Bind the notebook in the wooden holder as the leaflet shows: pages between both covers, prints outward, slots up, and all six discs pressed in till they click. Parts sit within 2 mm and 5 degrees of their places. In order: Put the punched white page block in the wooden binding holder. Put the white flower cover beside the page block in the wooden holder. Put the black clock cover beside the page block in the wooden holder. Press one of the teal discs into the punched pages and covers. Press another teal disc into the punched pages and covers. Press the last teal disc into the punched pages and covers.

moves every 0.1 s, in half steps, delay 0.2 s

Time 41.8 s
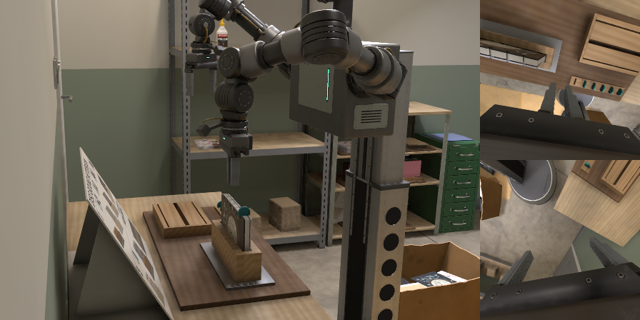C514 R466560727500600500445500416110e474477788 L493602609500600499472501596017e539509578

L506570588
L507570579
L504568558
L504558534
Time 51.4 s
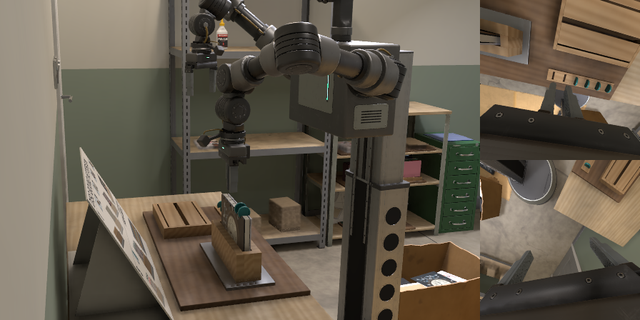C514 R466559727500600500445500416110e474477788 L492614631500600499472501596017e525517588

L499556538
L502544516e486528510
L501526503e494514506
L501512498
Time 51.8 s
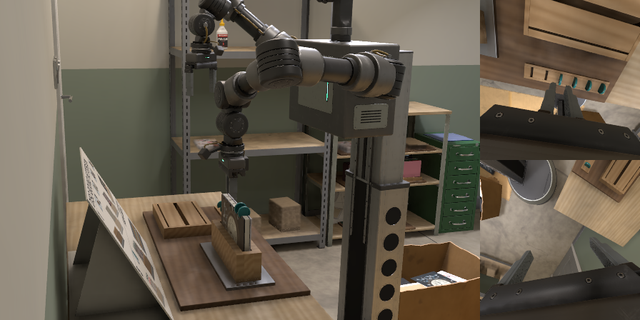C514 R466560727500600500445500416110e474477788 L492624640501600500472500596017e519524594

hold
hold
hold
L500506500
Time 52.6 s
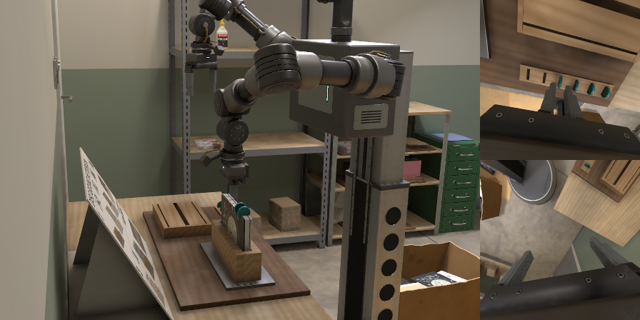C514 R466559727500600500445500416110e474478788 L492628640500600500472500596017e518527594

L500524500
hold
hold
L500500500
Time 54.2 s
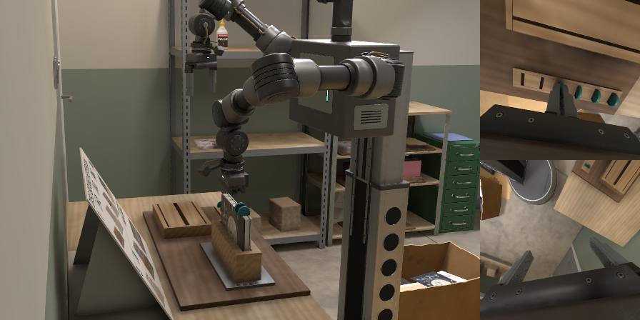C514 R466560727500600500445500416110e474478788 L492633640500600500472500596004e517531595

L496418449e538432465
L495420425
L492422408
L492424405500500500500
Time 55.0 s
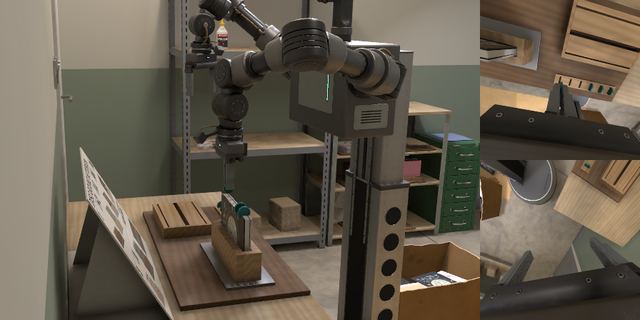C514 R466560727500600500445500416110e474478788 L490603614500600500473500596004e537509579

L508470385e551482471
L516488380e550496469
L518500380e545506470
L518502384e536508476
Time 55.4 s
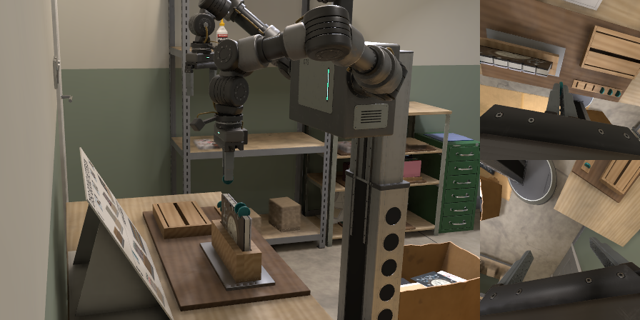C514 R466559727500600500445500416110e474477788 L490594595500600500473500596004e545505575

L516504397e527508482
L515504414e521508487
L509508441
L507510464
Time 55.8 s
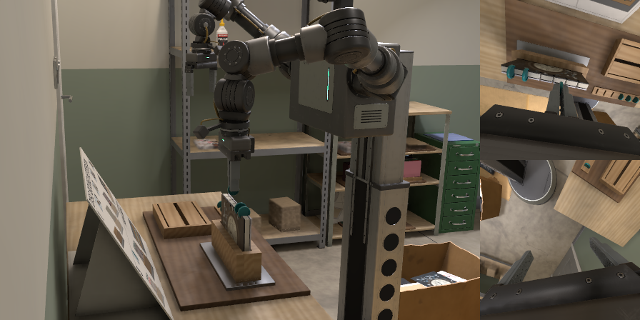C514 R466559727500600500445500416110e474477788 L494595572500600501473499596004e552507570

L503508485
hold
hold
hold
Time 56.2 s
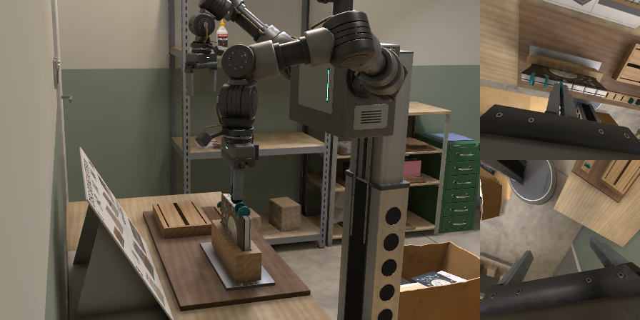C514 R466559727500600500445500416110e474478788 L495596564500600500473500596004e554509569

L502500501
L502502501
L502506501
L502508501
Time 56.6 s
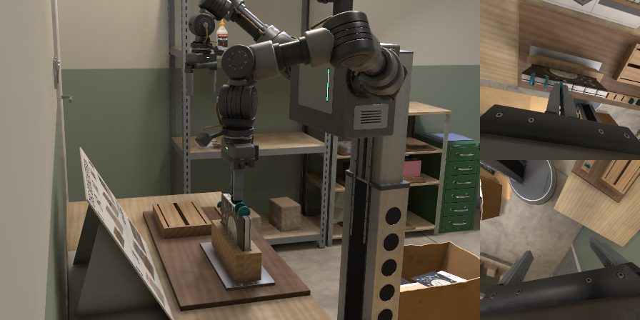C514 R466559727500600500445500416110e474478788 L495597564500600500473500596004e554509569

L500512500
L500512500
L500514500
L500512500
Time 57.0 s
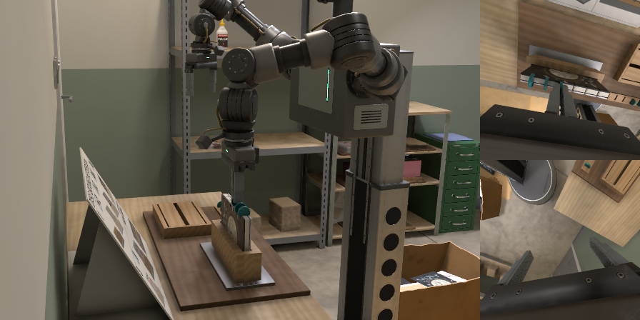C514 R466559727500600500445500416110e474478788 L495599564500600500472500596004e554510568

L500510500
L500506500
hold
hold
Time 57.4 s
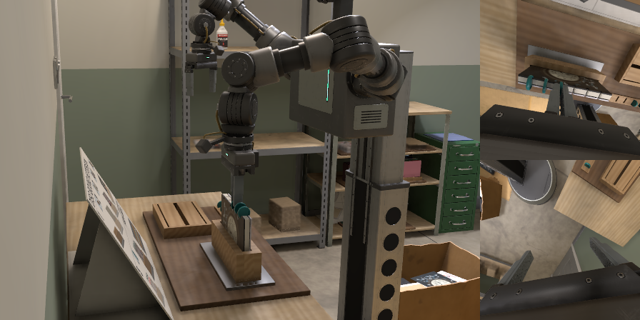C514 R466559727500600500445500416110e474478788 L495600564500600500472500596004e553511568

hold
L498500499
hold
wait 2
L500500500
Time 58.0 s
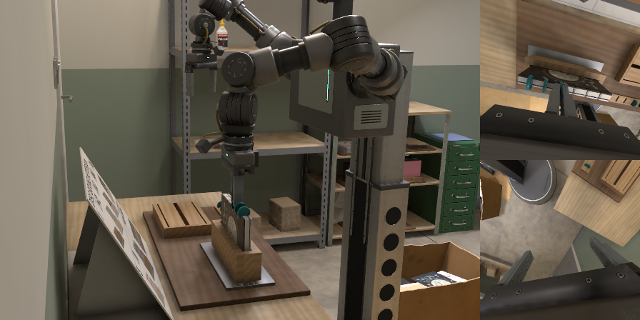C514 R466559727500600500445500416110e474478788 L495600564500600500473500596004e553511568

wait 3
L500500500500500500514
L500500500500500500510
hold
hold
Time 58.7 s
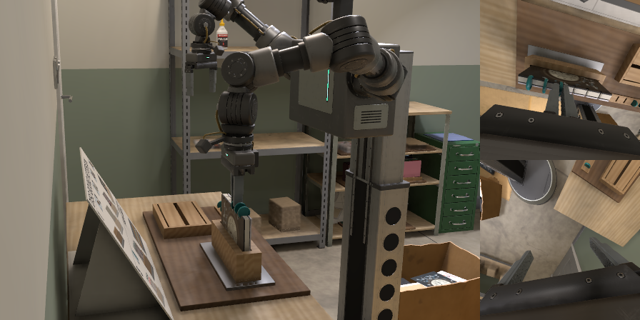C514 R466559727500600500445500416110e474478788 L495600564500600500472500596018e553511568

L500498500
L502490501
L502478501
L501460503
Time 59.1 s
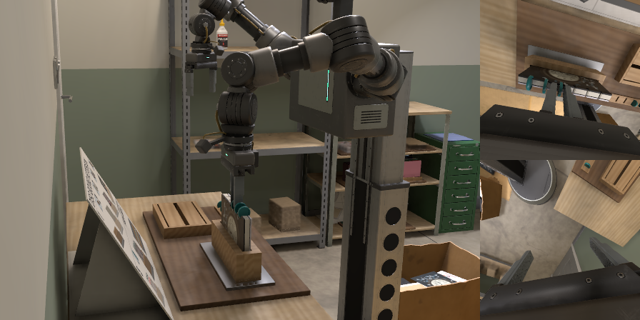C514 R466559727500600500445500416110e474478788 L495600564500600500472500596014e553511568

L500454507500500500503
L498466528
L497488551
L495504576
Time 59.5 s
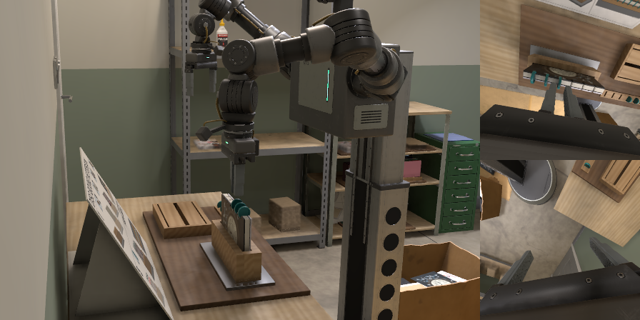C514 R466559727500600500445500416110e474478788 L495592566500600500472500596017e555506569

L493512596
L491516610
L492518613e465500520
L493520614e456500526
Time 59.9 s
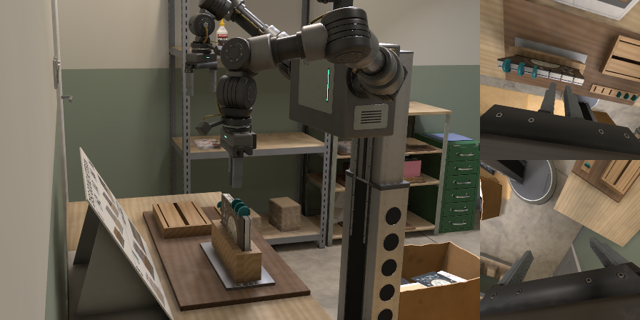C514 R466559727500600500445500416110e474478788 L494594584500600500472500596017e551507571

L493524614e451504530
L493534611e444514532
L492542608e442518536
L493546606
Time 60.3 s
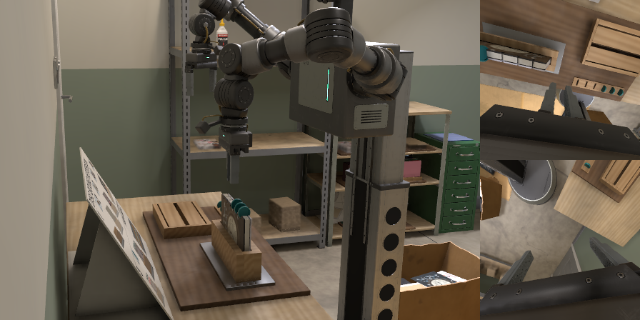C514 R466559727500600500445500416110e474478788 L492599606500600499472501596017e541508577

L494548605
L493548606
L494550605
L494550605
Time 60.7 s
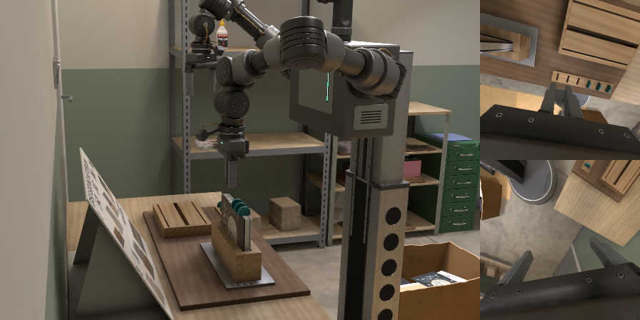C514 R466559727500600500445500416110e474478788 L491607625500600500472500596017e531511584

L494550595
L495554572e453538555
L498554547
L500544522
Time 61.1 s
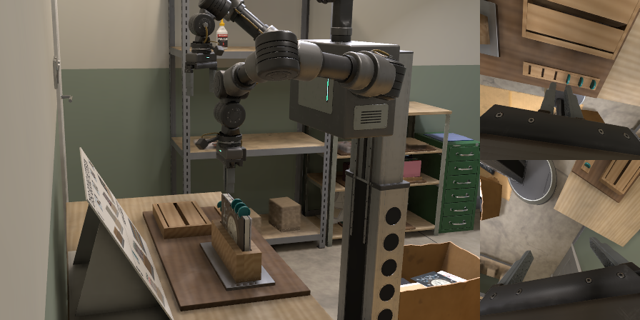C514 R466559727500600500445500416110e474478788 L490619646500600500473500596017e516521599

L500532507
L500514500
hold
hold
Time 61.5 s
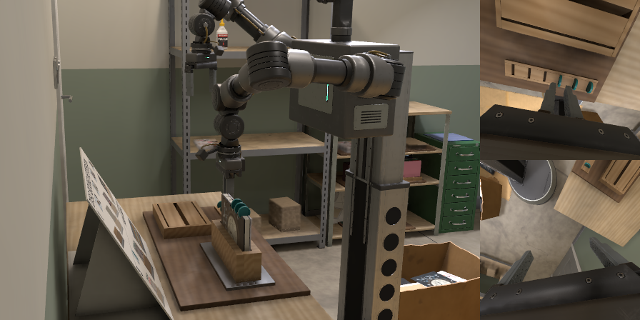C514 R466559727500600500445500416110e474478788 L489626649500600500472500596017e513526602

hold
L500502500
L501508498
L501518498
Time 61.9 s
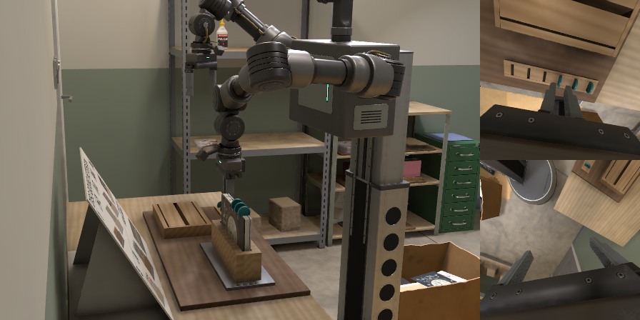C514 R466559727500600500445500416110e474478788 L489626649500600500473500596017e513526601

L500530500
L500538500
L500534500
L500524500
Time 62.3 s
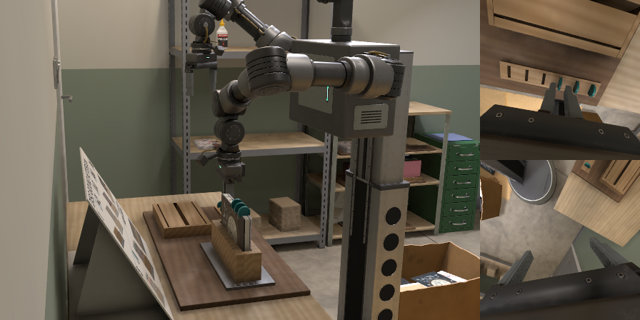C514 R466559727500600500445500416110e474478788 L490631649500600500472500596017e513531602

L500512500
hold
hold
L500500500500500500483
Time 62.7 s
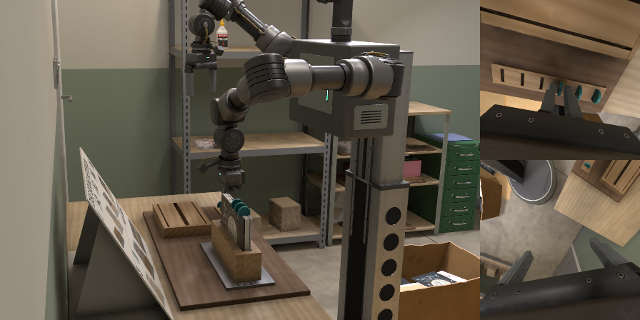C514 R466559727500600500445500416110e474478788 L489634649500600500473500596017e512533602

hold
hold
hold
hold
hold
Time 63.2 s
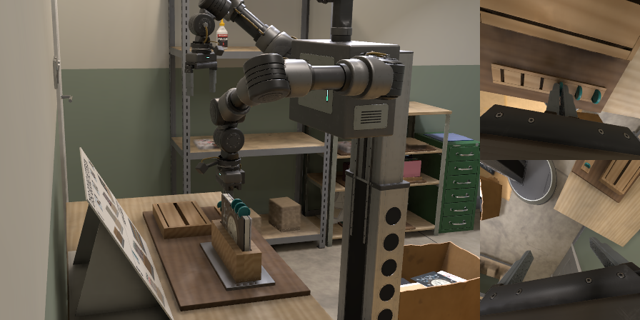C514 R466559727500600500445500416110e474478788 L489635649500600500473500596004e512533602

L500488500
L501474498
L502454494
L501438484
L499432458
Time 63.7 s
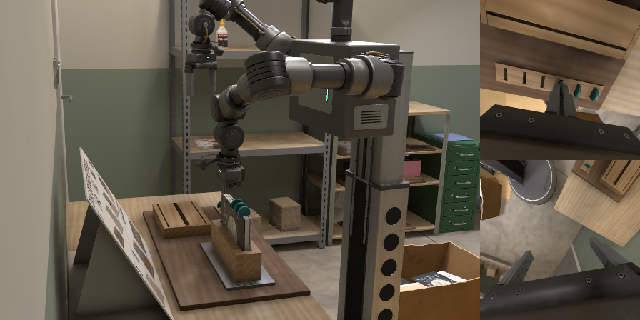C514 R466560727500600500445500416110e474478788 L489631648500600500473500596004e513532602

L499434434e542442451
L499438415e551444445
L499438408
L500440406
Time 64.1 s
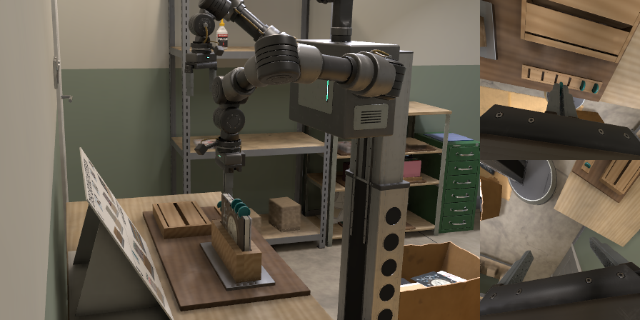C514 R466560727500600500445500416110e474478788 L489618639500600500473500596004e518522595

L499440405500500500500
L498440407
L499438405
L500446403
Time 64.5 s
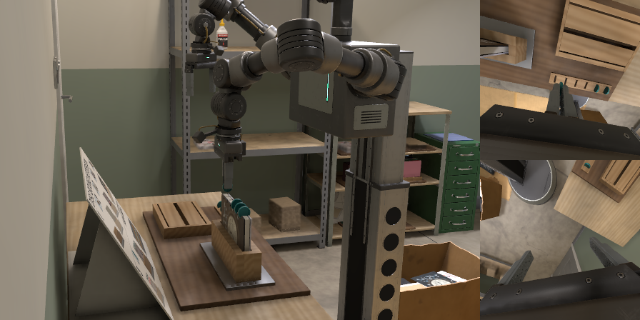C514 R466559727500600500445500416110e474478788 L489606620500600500473499596004e530513584

L502454400e551472471
L506470395e548482472
L511484391e545494472
L513498391e540504474
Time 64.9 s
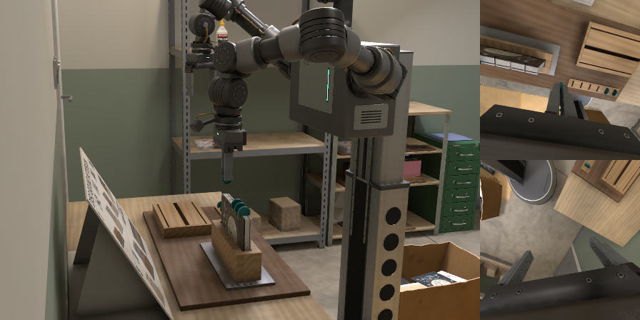C514 R466559727500600500445500416110e474478788 L489596601500600501473499596004e541507577

L513502395
L512504411
L510506427
L508510452
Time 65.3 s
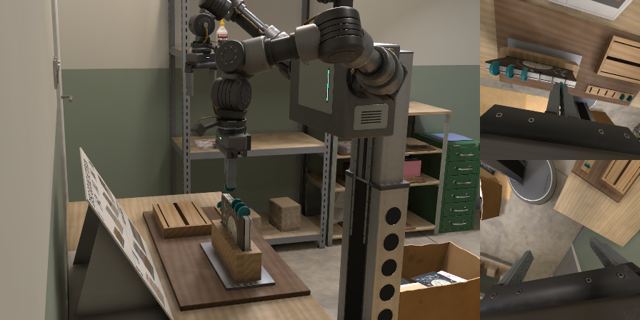C514 R466559727500600500445500416110e474478788 L492595578500600501473499596004e550507571

L505510472
L502508489
hold
hold
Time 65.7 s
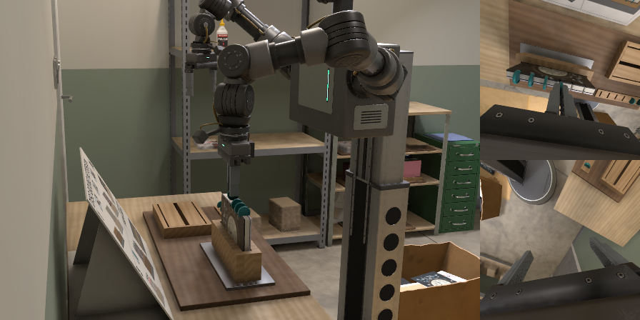C514 R466559727500600500445500416110e474478788 L493597570500600500473500596004e552509570

hold
L502504501
L503508499
L501512498
L500512500
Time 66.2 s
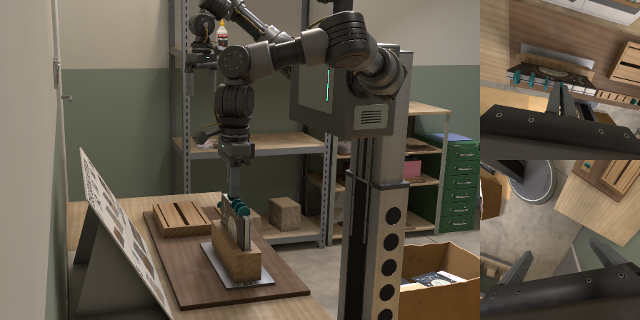C514 R466559727500600500445500416110e474478788 L493597571500600500473500596004e552509570

L500512500
L500510500
L500508500
L500506500
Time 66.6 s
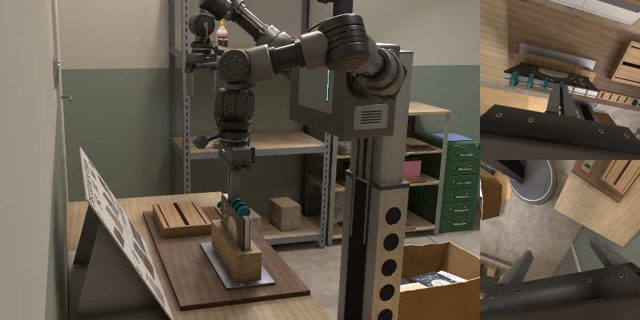C514 R466559727500600500445500416110e474478788 L493600571500600500473500596004e552510569

hold
hold
L500500500
hold
hold
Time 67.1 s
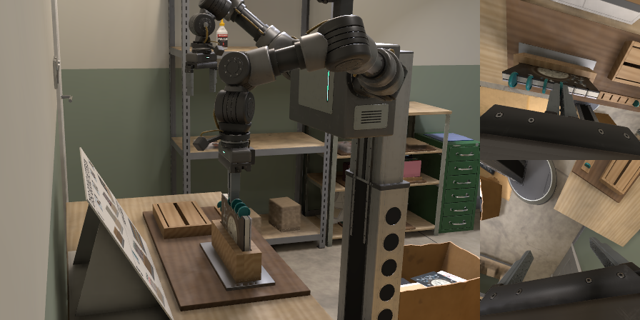C514 R466559727500600500445500416110e474478788 L493600571500600500473500596004e551511569

hold
L500500500500500500515
L500500500500500500510
hold
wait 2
